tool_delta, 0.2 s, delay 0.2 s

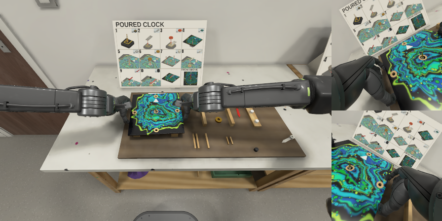R 64 442 363, -25 97 -1, -2 1 100, 44, tips 9 1 101, 13 79 102, 5 36 62, -9 34 55, -18 33 50. L -140 441 351, 26 97 1, 8 -2 -100, 45, tips 8 -1 102, 13 -79 102, 5 -37 62, -8 -34 55, -18 -33 51. Base. Head 0 50. Camera 498, 0 77 64, 100 0 0

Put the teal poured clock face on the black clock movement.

R503499511500500499497t508501500i505496501m500500499r500500500l500500500 L501500510500500501498t507500500i505504501m500500501r500500500l500500500 B500500500 E500500
